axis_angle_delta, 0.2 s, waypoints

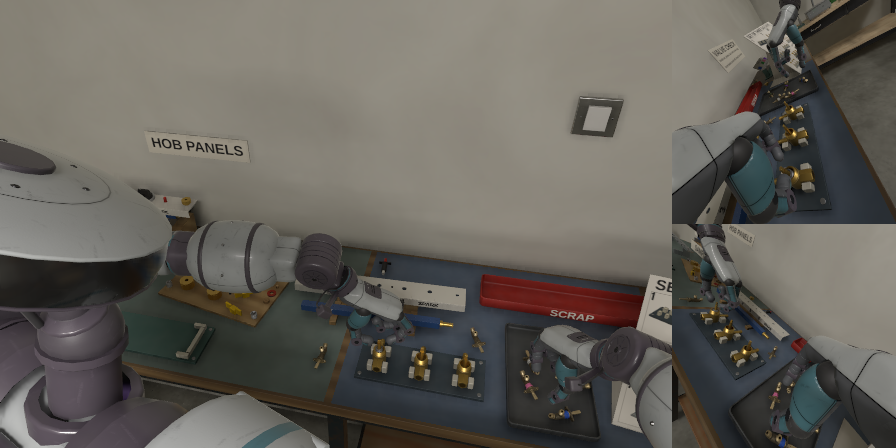R 689 -323 98, 3 12 -99, 70 70 11, 28, tips 21 24 153, 22 91 155, 9 54 93. L 623 3 64, 1 0 -100, -63 77 -1, 12, tips 24 -35 133, 26 -82 135, 9 -54 92. Base. Camera -62 -386 954, 66 47 -59, 56 -83 -3

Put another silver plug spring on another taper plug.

right position: 0.0 0.0 0.0; gripper: 2.7; thumb: 0.0 0.1 0.0; index: 0.0 -0.1 0.0; middle: 0.0 0.0 0.0
left position: -0.2 1.5 4.5; rotation: 0.01 0.01 1.00 1.6; gripper: 1.2; thumb: 0.0 0.0 0.0; index: 0.0 0.0 0.0; middle: 0.0 0.0 0.0
base: 0.0 0.0 0.0
